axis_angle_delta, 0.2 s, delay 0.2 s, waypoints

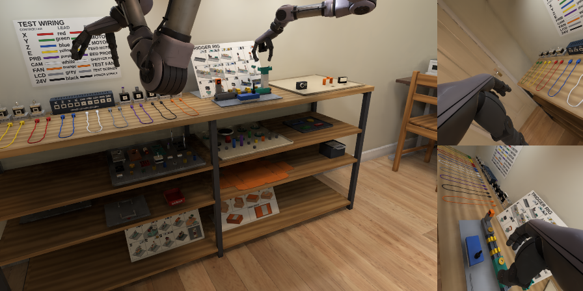R 441 -461 1055, 0 0 -100, 96 29 0, 50, tips 15 14 124, 23 79 126, 5 79 126, -11 40 66, -27 38 59. L 472 334 1141, 12 23 -97, -62 -74 -25, 96, tips 15 12 123, 26 -105 124, 5 -106 125, -16 -106 122, -40 -102 103. Base. Camera -479 715 1236, 67 -62 -39, -69 -72 -5

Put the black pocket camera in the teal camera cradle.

right position: 0.0 0.0 0.0; rotation: 0.85 -0.12 -0.51 0.1; gripper: 5.0; thumb: 0.0 -0.1 0.0; index: 0.0 0.0 0.0; middle: 0.0 -0.1 0.0; ring: 0.0 0.0 0.0; little: 0.0 0.0 0.0
left position: 0.0 0.0 0.0; rotation: -0.52 0.42 0.74 0.4
base: -0.9 -1.1 0.6
